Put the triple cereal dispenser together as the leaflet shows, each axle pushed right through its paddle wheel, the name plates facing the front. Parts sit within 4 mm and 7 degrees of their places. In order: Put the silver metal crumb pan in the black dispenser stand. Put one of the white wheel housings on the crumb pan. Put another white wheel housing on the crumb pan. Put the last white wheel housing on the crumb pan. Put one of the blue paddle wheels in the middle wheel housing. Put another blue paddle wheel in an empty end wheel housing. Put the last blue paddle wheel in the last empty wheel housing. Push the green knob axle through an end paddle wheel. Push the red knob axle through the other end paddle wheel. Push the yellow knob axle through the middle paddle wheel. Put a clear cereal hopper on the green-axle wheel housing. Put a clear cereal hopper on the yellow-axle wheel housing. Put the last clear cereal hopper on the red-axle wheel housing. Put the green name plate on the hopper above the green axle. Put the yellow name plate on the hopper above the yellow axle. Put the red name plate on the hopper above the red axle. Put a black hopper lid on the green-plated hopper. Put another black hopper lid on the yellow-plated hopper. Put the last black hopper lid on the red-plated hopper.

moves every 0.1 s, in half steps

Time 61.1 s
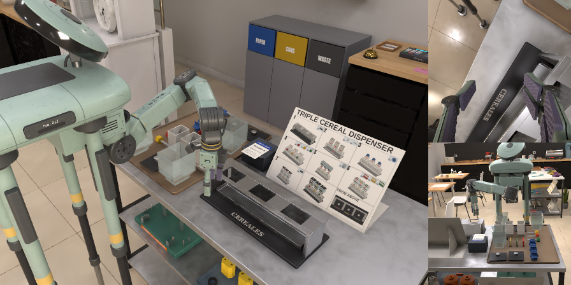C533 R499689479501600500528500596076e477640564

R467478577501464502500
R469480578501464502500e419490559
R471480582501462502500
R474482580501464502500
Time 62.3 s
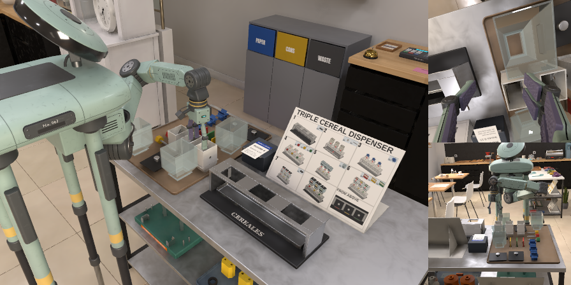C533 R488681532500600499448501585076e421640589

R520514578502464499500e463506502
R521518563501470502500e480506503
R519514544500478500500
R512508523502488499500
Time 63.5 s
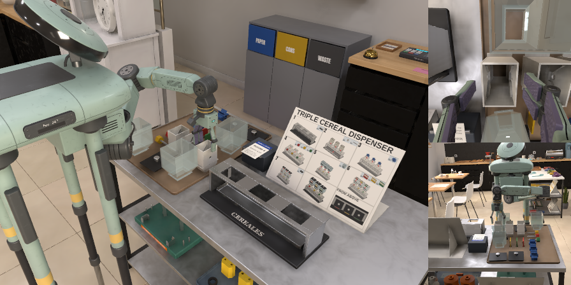C533 R493696545500600500431500572076e416645591

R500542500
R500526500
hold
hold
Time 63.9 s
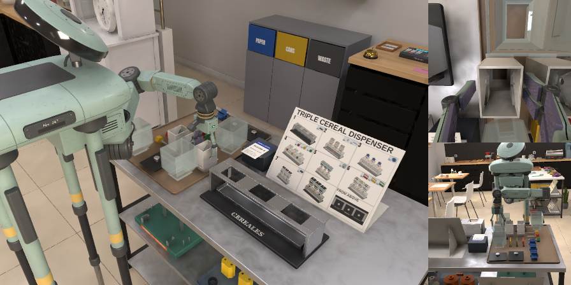C533 R493701545500600500431500572076e416648591

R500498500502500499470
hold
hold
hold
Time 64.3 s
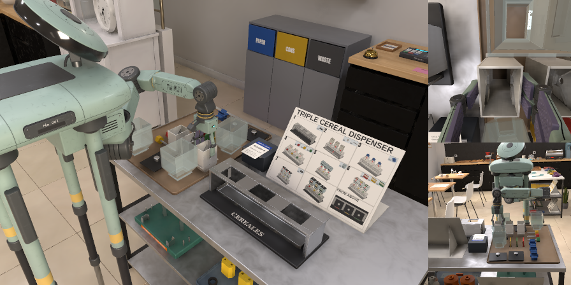C533 R493700545500600501431499572058e416648591

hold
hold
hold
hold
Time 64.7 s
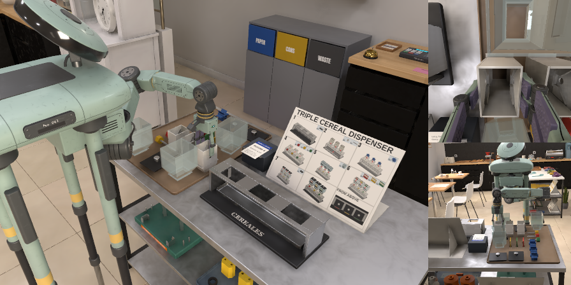C533 R493700545500600501431500572056e416648591

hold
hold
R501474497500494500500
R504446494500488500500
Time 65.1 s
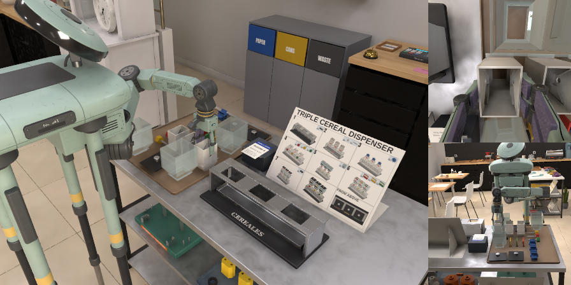C533 R494697544500600501428500570056e417647591

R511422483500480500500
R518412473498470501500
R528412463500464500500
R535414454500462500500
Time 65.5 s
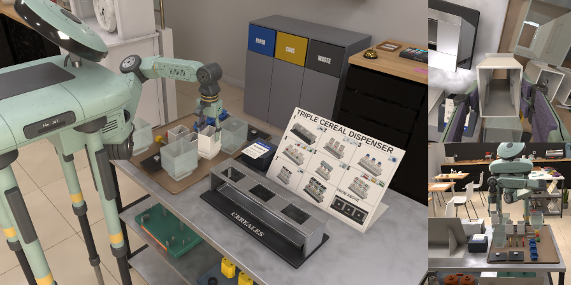C533 R498678538500600501414500551056e422634587

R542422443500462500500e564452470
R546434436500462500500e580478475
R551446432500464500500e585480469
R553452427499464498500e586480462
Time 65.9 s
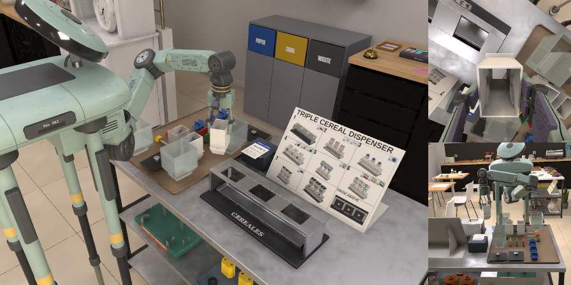C533 R509664524500600501403499525056e439626579

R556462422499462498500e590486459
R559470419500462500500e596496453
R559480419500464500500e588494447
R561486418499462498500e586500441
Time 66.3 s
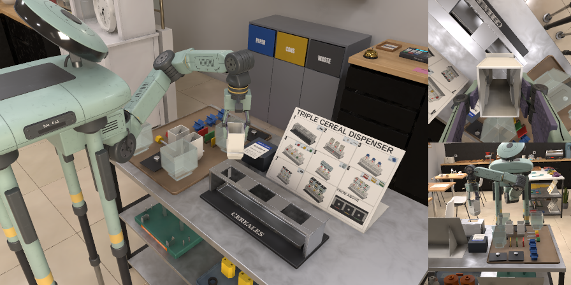C533 R522658506499600500400499497056e459623569

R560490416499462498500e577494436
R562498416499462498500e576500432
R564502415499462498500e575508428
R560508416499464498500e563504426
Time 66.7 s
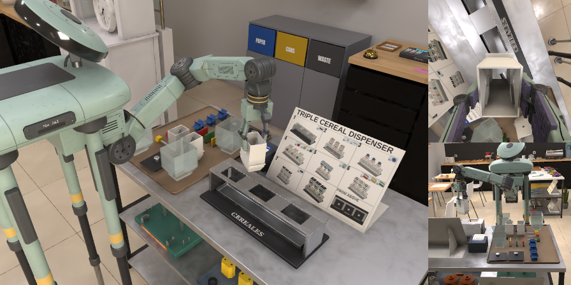C533 R535657487499600500405499468056e477624553

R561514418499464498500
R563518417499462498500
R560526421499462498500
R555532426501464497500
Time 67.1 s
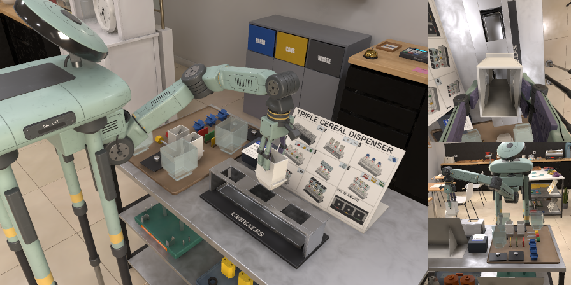C533 R548662469499600500418499442056e488624535

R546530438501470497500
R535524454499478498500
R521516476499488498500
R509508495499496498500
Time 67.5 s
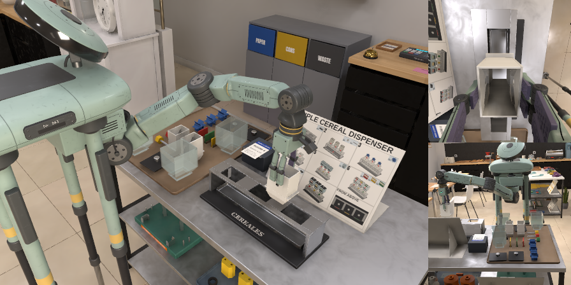C533 R555666461499600501427500432056e494626523

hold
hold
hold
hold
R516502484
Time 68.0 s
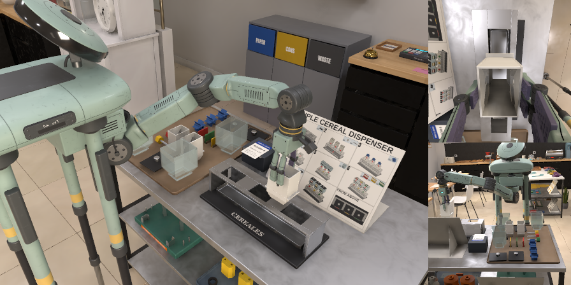C533 R555666461500600500427500432056e494627524

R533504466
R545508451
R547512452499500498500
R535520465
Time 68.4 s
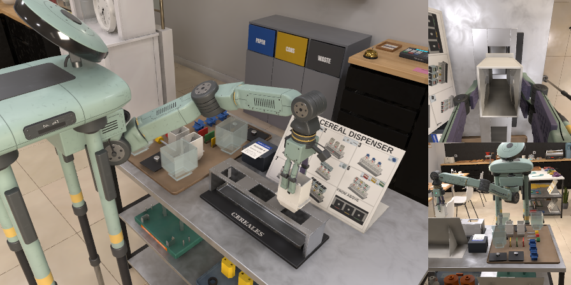C533 R563668452499600500427499432056e498630510

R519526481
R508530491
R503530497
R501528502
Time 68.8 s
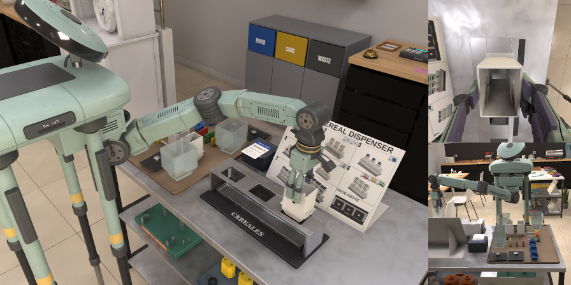C533 R566674450500600500427500432056e499633508

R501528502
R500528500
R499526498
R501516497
